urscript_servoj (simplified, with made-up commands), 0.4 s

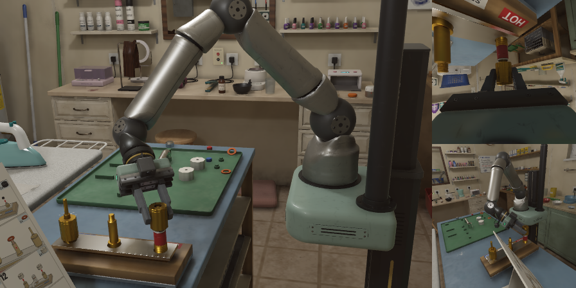R joints -21 38 14 103 58 64 46, 366 423 123, -52 67 -53, -79 -61 0, 35. Torso joints 525. Base. Camera 48 1176 538, 24 -92 -32, -97 -24 -3
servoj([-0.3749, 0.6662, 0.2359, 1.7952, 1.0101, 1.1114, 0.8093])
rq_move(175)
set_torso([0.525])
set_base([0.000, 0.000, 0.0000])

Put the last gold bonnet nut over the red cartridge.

servoj([-0.3735, 0.6745, 0.2361, 1.7970, 1.0116, 1.1065, 0.8004])
rq_move(195)
